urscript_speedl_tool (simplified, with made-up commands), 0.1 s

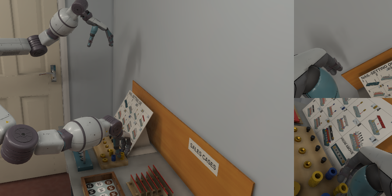R -99 821 1384, 2 100 2, 52 -3 85, 24, tips 22 35 153, 34 80 154, 9 79 154. L -279 301 1807, 0 100 0, -89 0 -45, 119, tips 22 14 152, 30 -130 154, 6 -130 154. Base. Camera 888, 2 34 94, 100 -5 0

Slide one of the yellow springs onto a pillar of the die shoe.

right: speedl(in_tool([0.000, 0.000, 0.000, 0.00, 0.00, 0.00]), a=5)
right: rq_move(218)
right: set_thumb([0.000, 0.000, 0.000])
right: set_index([0.000, -0.028, 0.000])
right: set_middle([0.000, -0.029, 0.003])
left: speedl(in_tool([0.000, 0.000, 0.000, 0.00, 0.00, 0.00]), a=5)
left: rq_move(0)
left: set_thumb([0.000, 0.000, 0.000])
left: set_index([0.000, 0.000, 0.000])
left: set_middle([0.000, 0.000, 0.000])
set_base([0.000, 0.000, 0.00])
